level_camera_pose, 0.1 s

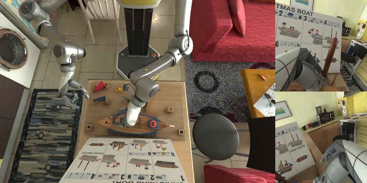R -258 642 174, 57 64 -51, -66 0 -75, 29, tips 13 20 134, 16 82 135, 7 47 80, -11 44 71. L -107 688 93, -72 69 -6, -6 2 100, 0, tips 17 -39 133, 18 -58 136, 7 -49 68, -11 -47 60. Base. Camera 1767, 0 94 33, 100 0 0
R435661294557564449434500425029t500500500i500500500m500500500r500500500 L473672273428569494494502600000t500500500i500500500m500500500r500500500 B500500500

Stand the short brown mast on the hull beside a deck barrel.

R435661293557565449434500425029 L473678273429570495494501600000t504462480i508539476
